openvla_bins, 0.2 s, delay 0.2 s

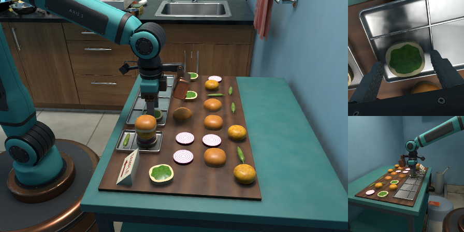R -65 -17 892, 2 84 55, 8 -55 83, 71. Base. Camera 518, -1 -84 -55

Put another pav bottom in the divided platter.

131 121 94 128 120 123 166 128 128 128
